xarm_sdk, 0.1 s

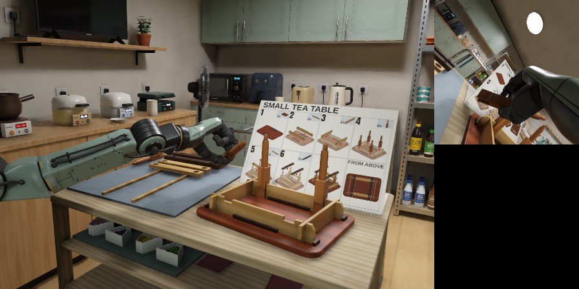R 588 -387 136, 55 -49 -67, 72 -13 69, 21, tips 20 35 148, 31 75 150, 8 76 150, -13 52 68. Base. Camera -320 -729 381, 90 37 -22, 38 -92 2
arm.set_servo_cartesian([587.6, -387.5, 136.2, 134.5, 16.1, 63.7])
arm.set_gripper_position(155)
arm.move_thumb(19.5, 35.4, 148.3)
arm.move_index(30.9, 75.0, 149.7)
arm.move_middle(8.2, 76.0, 149.9)
arm.move_ring(-13.4, 52.0, 67.5)
base.move(0.0, 0.0, 0.0)

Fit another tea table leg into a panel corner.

arm.set_servo_cartesian([573.2, -393.7, 139.7, 133.3, 20.9, 67.8])
arm.set_gripper_position(47)
arm.move_thumb(21.2, 50.5, 144.1)
arm.move_index(29.7, 66.9, 147.3)
arm.move_middle(7.8, 68.7, 147.5)
arm.move_ring(-13.4, 52.1, 67.5)
base.move(0.1, 0.0, 0.0)
